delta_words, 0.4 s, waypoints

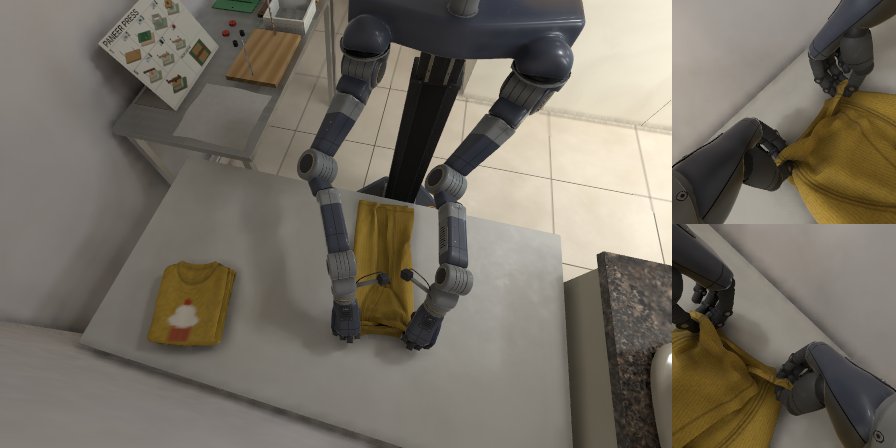R 29 927 128, 9 100 -1, 1 -1 -100, 4, tips 16 40 122, 21 60 124, 4 60 124, -12 57 122, -28 59 109. L 183 927 113, -7 100 0, 46 3 89, 4, tips 16 -41 122, 21 -59 125, 4 -61 125, -12 -57 122, -28 -58 109. Base. Camera 943, -2 90 44, 100 3 0

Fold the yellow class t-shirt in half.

R up 3 away 1 close 4t500506498i499494499m500498500r500498500l500498500 L up 3 away 1 tipaway 0 close 4t500495499i500506498m500502499r500501500l500501500 B500500500
